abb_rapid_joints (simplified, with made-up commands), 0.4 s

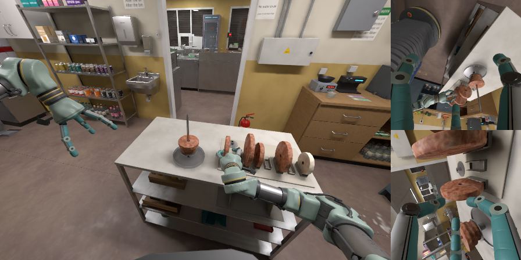R joints 47 35 -69 117 23 -106 -26, 605 -192 154, 91 -19 -37, -14 71 -69, 46, tips 0 -31 146, 27 15 147, -27 16 147. L joints 109 53 -98 70 -99 115 21, 545 351 332, -1 -38 -93, 76 59 -25, 142, tips 0 82 147, 71 -41 147, -71 -41 147. Torso joints 436. Base. Camera 115 -3 649, 82 -4 -57, -5 -100 0
T_ROB_R: MoveAbsJ [47.2,35.3,-68.7,117.0,23.1,-106.5,-25.5], v10, fine, tool0;
T_ROB_R: g_MoveTo 46.1;
T_ROB_R: Set_thumb [0.0,-30.8,146.3];
T_ROB_R: Set_index [27.1,15.4,146.5];
T_ROB_R: Set_middle [-27.1,15.5,146.9];
T_ROB_L: MoveAbsJ [109.4,52.8,-98.3,69.9,-98.6,115.2,21.4], v10, fine, tool0;
T_ROB_L: g_MoveTo 142.1;
T_ROB_L: Set_thumb [0.0,82.0,146.6];
T_ROB_L: Set_index [71.1,-41.0,146.5];
T_ROB_L: Set_middle [-71.1,-41.0,146.5];
Set_torso [436.2];
Set_base [0.0,0.0,0.0];

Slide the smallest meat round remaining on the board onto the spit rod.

T_ROB_R: MoveAbsJ [42.3,39.1,-54.9,120.6,36.0,-113.2,-13.1], v150, fine, tool0;
T_ROB_R: g_MoveTo 46.4;
T_ROB_R: Set_thumb [0.0,-30.9,146.2];
T_ROB_R: Set_index [27.6,15.4,146.1];
T_ROB_R: Set_middle [-27.4,15.7,146.6];
T_ROB_L: MoveAbsJ [109.3,52.9,-98.3,69.9,-98.6,115.2,21.5], v10, fine, tool0;
Set_base [0.0,-0.1,0.0];
